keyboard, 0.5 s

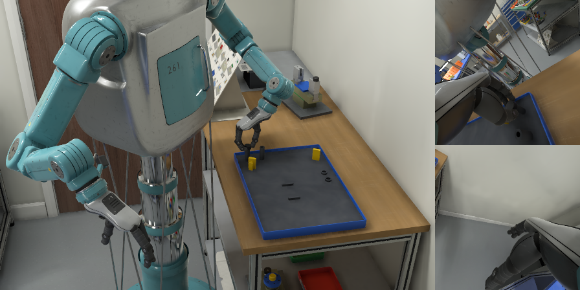R -196 795 892, 0 100 0, 86 0 -51, 96, tips 15 -12 123, 21 106 124, 4 106 125. L 90 960 1575, 0 100 0, 90 0 43, 16, tips 15 -29 124, 24 -60 126, 6 -60 125. Base. Camera 1888, 0 52 85, 100 1 0

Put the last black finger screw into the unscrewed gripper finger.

L> d9 r73 w4 q4 x15 thumb 0 -4 -1 index 0 2 0 middle 1 2 -1
